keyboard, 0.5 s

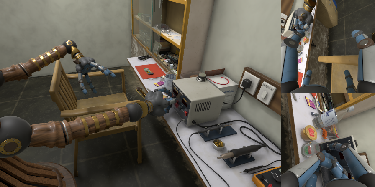R 155 537 776, 66 24 71, 74 -38 -56, 0, tips 0 35 116, 17 0 180, 0 -6 140, -18 0 180. L -237 517 908, 65 62 -45, -60 4 -80, 195, tips 0 110 179, 110 0 179, 0 -110 179, -110 0 179. Camera 609, 0 55 84, 100 0 0

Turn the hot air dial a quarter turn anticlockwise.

R> thumb 0 0 -1 index -6 0 -2 ring 5 0 0
